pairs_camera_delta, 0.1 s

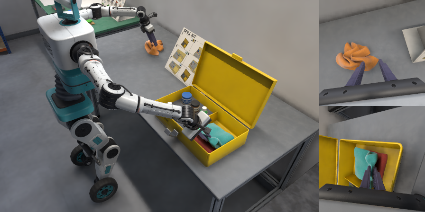R 225 147 1236, 46 44 78, -69 72 0, 10. L -41 -467 1917, 31 60 74, 48 57 -67, 54. Base. Camera 994, -1 -76 -65

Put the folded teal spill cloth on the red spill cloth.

R: position x=+0 y=+0 z=+0 rotation rx=-0.2 ry=-0.3 rz=+0.4 grip=+10 | L: position x=+0 y=+0 z=+0 | base forward=+0 left=+0 turn_left=+0.0
